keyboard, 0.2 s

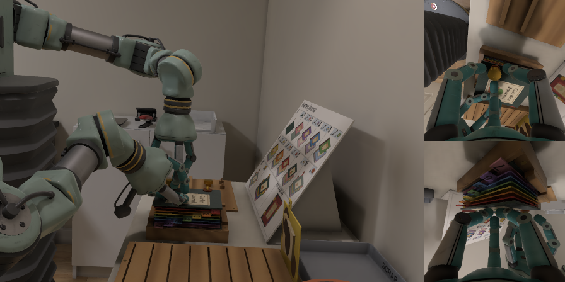R -46 279 901, 56 58 60, -44 -40 80, 6, tips 0 -11 146, 10 6 146, -9 5 146. L -71 272 985, -2 100 1, 67 1 74, 35, tips 0 26 147, 22 -13 146, -22 -13 147. Base. Camera 1168, 1 18 98, 100 -6 0

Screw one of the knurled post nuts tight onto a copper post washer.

R> z4 L> q23 x4 thumb 0 -2 0 index -2 0 0 middle 3 2 0
